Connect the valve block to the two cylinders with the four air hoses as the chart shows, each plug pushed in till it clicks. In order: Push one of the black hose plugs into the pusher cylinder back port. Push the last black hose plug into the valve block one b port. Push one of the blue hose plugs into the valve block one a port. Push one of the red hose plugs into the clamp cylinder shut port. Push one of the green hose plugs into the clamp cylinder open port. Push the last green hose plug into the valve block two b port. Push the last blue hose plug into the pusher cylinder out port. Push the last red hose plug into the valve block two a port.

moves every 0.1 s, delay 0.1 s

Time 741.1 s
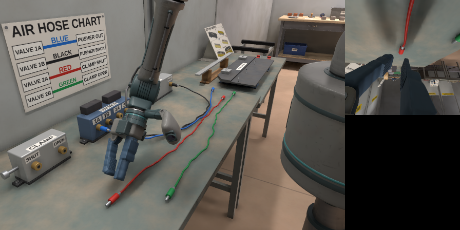C526 R465610381475569432585481450024e519478417

R501498500500500500500
hold
hold
R501503497
R500508493500499500500
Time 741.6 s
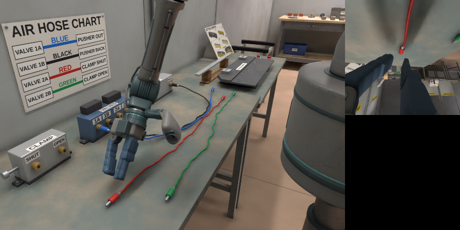C526 R465610381475569432585481450024e518478417

R500514490
R499517490
R501519490
R501517492
R502512495
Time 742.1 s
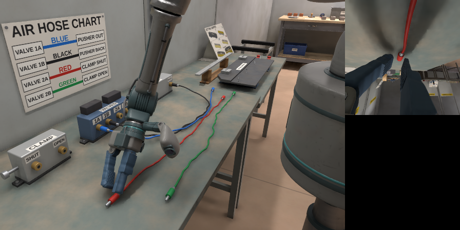C526 R464619376477569432585481451024e516487413

R501507497
hold
hold
R502500499
R502500499500500500476
hold
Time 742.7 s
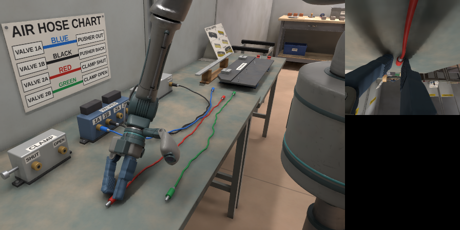C526 R464621375476569432585481451024e516489413

hold
hold
hold
R501496500
R501493500
R500487500500503501500
